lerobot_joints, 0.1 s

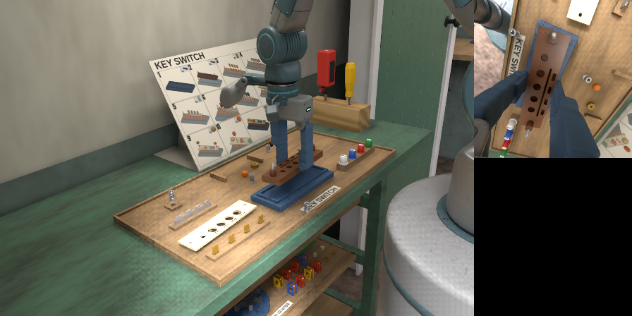R joints -10 32 121 0 27 73, 476 77 71, -1 0 -100, 89 45 -1, 43. Torso joints 219. Camera -243 485 442, 85 -35 -40, -41 -91 -6
{"j1.pos": -9.7, "j2.pos": 32.3, "j3.pos": 121.1, "j4.pos": 0.2, "j5.pos": 27.2, "j6.pos": 72.5, "grip.pos": 48, "t1.pos": 219.2}

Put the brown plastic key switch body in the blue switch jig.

{"j1.pos": -10.2, "j2.pos": 33.2, "j3.pos": 121.6, "j4.pos": 0.3, "j5.pos": 25.7, "j6.pos": 76.4, "grip.pos": 37, "t1.pos": 219.2}
